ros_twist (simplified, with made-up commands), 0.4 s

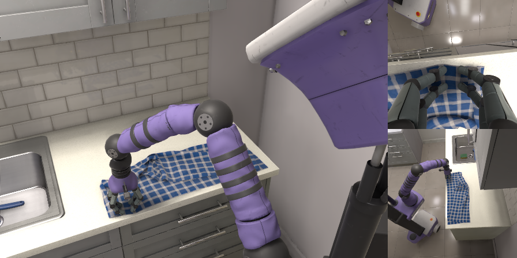R 500 -238 925, 0 0 -100, 89 45 0, 19, tips 18 -18 147, 18 18 146, -18 18 146, -18 -17 146. Camera 168 629 1860, 10 -82 -57, -99 -12 0

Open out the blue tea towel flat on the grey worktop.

twist: {linear: {x: -0.003, y: 0.003, z: 0.000}, angular: {x: 0.00, y: 0.00, z: 0.00}}
gripper: {position: 0.024}
thumb: {thumb_x: 0.000, thumb_y: 0.000, thumb_z: 0.000}
index: {index_x: 0.000, index_y: 0.000, index_z: 0.000}
middle: {middle_x: 0.000, middle_y: 0.000, middle_z: 0.000}
ring: {ring_x: 0.000, ring_y: 0.000, ring_z: 0.000}
